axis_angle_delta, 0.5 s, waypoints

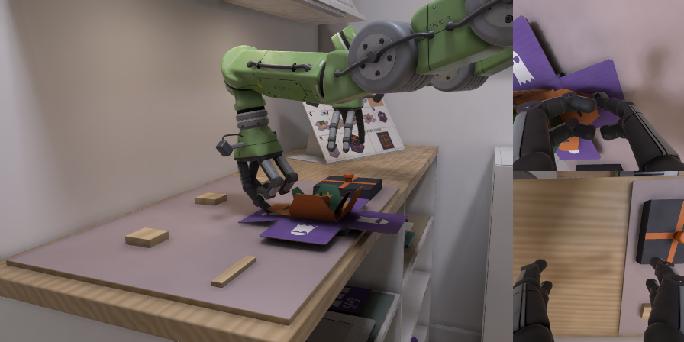R 437 -388 958, 0 0 -100, 0 100 0, 126, tips 19 -82 142, 18 81 142, -18 81 142, -18 -81 142. L 477 31 894, -17 1 -99, 91 -38 -16, 0, tips 0 1 147, 18 -11 109, -18 -11 108, -18 11 108. Base. Camera 111 828 1124, 43 -88 -18, -90 -43 -2

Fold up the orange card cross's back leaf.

right position: 0.0 0.0 0.0; gripper: 12.6; index: 0.0 0.0 0.0; middle: 0.0 0.0 0.0; ring: 0.0 0.0 0.0
left position: -1.3 0.0 3.5; rotation: 0.09 -1.00 0.01 1.9; thumb: 0.0 -0.1 0.0; index: 0.0 0.0 0.0; middle: 0.0 0.0 0.0; ring: 0.0 0.0 0.0
base: 0.0 0.0 0.0
